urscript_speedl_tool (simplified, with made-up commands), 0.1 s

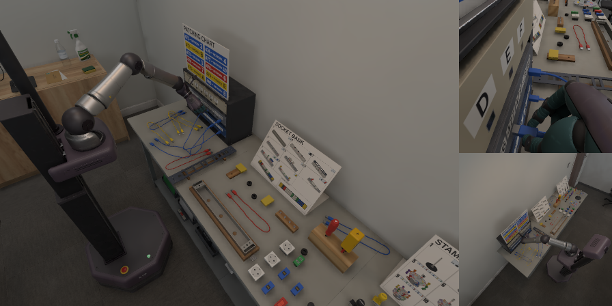R -132 898 1285, 49 83 26, 45 1 -89, 1, tips 16 36 124, 17 59 126, 7 45 63, -10 43 57, -22 42 51. Base. Camera 1842, 2 70 71, 100 -2 0

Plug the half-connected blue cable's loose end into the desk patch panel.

speedl(in_tool([0.011, -0.012, 0.006, 0.00, 0.00, 0.00]), a=5)
rq_move(255)
set_thumb([0.002, 0.033, -0.011])
set_index([0.006, -0.030, -0.019])
set_middle([0.000, 0.000, 0.000])
set_ring([0.000, 0.000, 0.000])
set_little([0.000, 0.000, 0.000])
set_base([0.000, 0.000, 0.00])
